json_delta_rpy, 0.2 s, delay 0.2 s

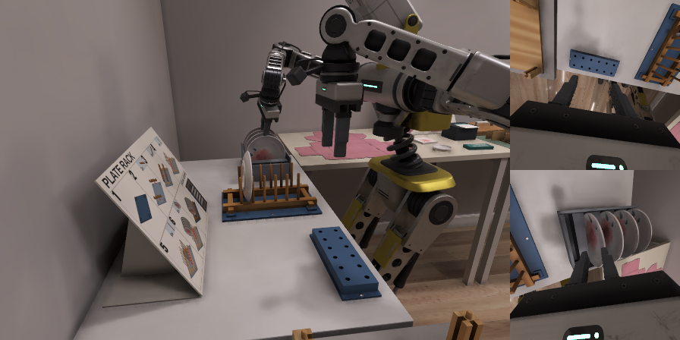R 397 -209 197, 4 -45 -89, 7 -89 45, 23. L 378 331 283, 0 0 -100, -8 -100 0, 61. Base. Camera 627 855 447, -16 -92 -35, -98 19 -3

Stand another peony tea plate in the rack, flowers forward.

{"right": {"position": {"x": -1.8, "y": -2.7, "z": -0.1}, "rotation": {"roll": 0.2, "pitch": 0.0, "yaw": -1.4}}}
